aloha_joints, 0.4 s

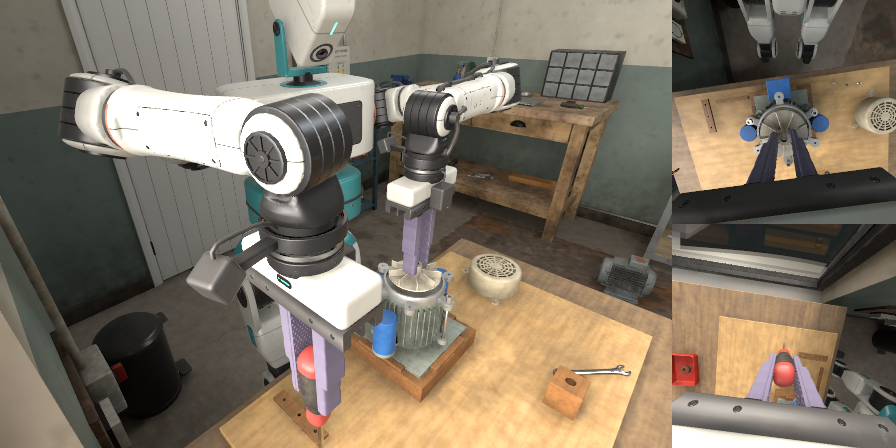R joints 118 33 -118 59 -64 92 101, 579 -302 260, 0 0 -100, -99 -17 0, 28. L joints 105 11 -93 88 105 -90 87, 436 -7 211, 1 0 -100, -18 98 0, 23. Torso joints 388. Base. Camera 806 -425 597, -72 49 -49, 57 82 -2
[1.837, 0.193, -1.627, 1.538, 1.827, -1.573, 1.515, 0.18, 2.051, 0.569, -2.060, 1.030, -1.119, 1.603, 1.766, 0.22, 0.388, 0.000, 0.000, 0.000]

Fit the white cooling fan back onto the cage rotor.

[1.839, 0.190, -1.619, 1.528, 1.834, -1.583, 1.508, 0.31, 2.053, 0.570, -2.060, 1.031, -1.119, 1.603, 1.766, 0.00, 0.389, 0.000, 0.000, 0.000]
